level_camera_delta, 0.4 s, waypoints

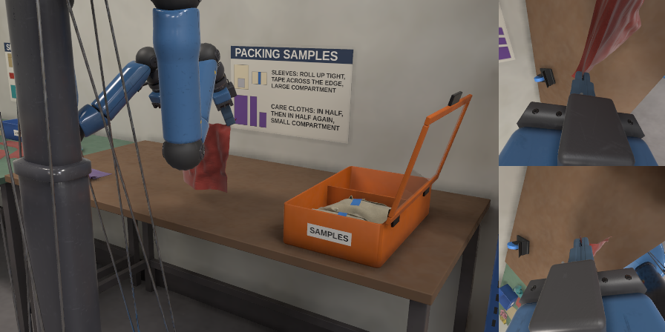R -59 274 1509, 27 87 42, 27 35 -90, 3. L -236 288 1626, 29 86 42, -47 51 -72, 2. Base. Camera 560, 0 27 96, 100 0 0

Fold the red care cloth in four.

R503501500499500499498 L499501503500499501498 B500500500
